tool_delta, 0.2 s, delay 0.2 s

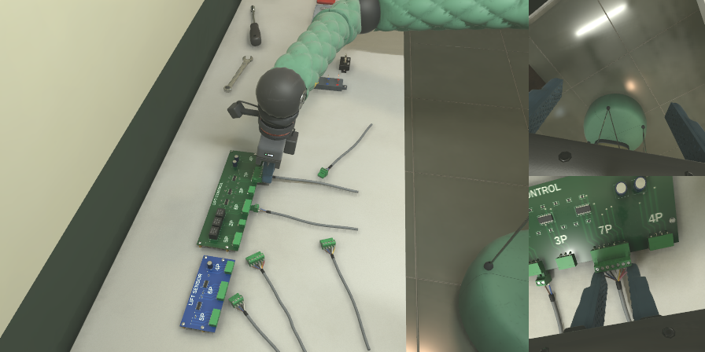R -8 703 669, -12 99 2, 19 0 98, 23. L 383 539 186, 0 100 0, -56 0 83, 110. Camera 1532, -2 73 68, 100 2 0

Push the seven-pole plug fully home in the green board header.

R496501490500504500501 L502505501500500500500
